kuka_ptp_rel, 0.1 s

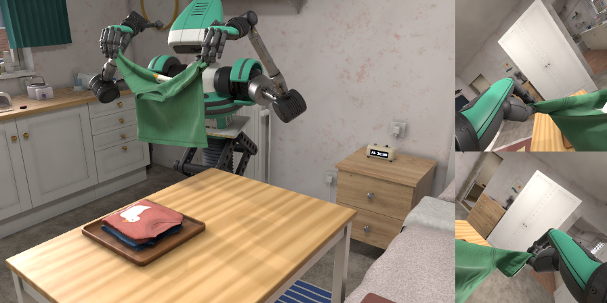R joints 95 22 -34 113 32 -103 40, 547 -69 454, 57 8 -82, 81 12 58, 0, tips 15 42 124, 21 52 126, 6 48 124, -12 47 122, -28 49 109. L joints 82 51 -13 114 55 -90 25, 544 275 453, 57 -9 -82, -81 10 -58, 0, tips 13 -40 125, 22 -51 126, 6 -52 126, -12 -47 122, -28 -49 109. Torso joints 171. Base. Camera 1641 883 604, -84 -42 -33, -44 90 -2

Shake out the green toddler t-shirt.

R: PTP_REL {A1 -0.04, A2 0.01, A3 -0.02, A4 -0.08, A5 -0.01, A6 0.08, A7 -0.03}
L: PTP_REL {A1 0.00, A2 -0.04, A3 -0.06, A4 -0.08, A5 -0.05, A6 0.05, A7 -0.03}
SET_base({forward 6.3, left -10.8, turn_left 1.92})
